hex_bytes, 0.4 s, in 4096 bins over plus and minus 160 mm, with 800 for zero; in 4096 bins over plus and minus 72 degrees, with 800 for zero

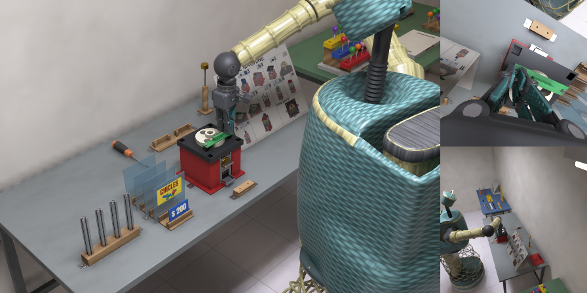R 15 1007 1643, -2 100 2, -59 0 -81, 8. Base. Camera 1191, 0 55 83, 100 0 0

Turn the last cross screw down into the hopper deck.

82B77C80082E802CFFFFF800800800
